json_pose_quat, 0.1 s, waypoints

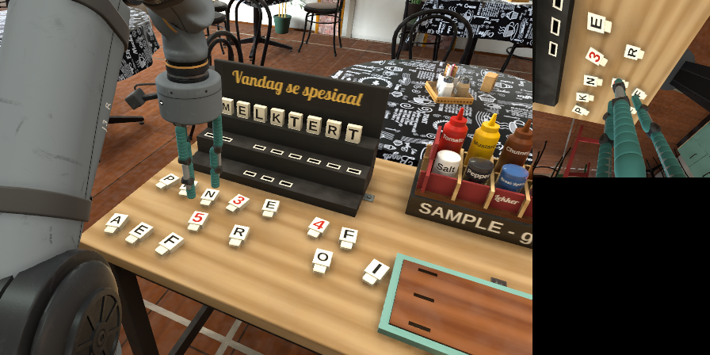R 603 98 102, -3 0 -100, -40 -92 1, 44. Base. Camera 153 -252 511, 74 35 -58, 43 -90 1
{"arm": {"position": [0.603, 0.098, 0.102], "rotation": [0.002, 0.979, -0.205, -0.014], "gripper": 0.044}, "base": [0.000, 0.000, 0.000]}

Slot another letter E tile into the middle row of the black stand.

{"arm": {"position": [0.557, 0.151, 0.079], "rotation": [0.043, 0.959, -0.237, -0.151]}}
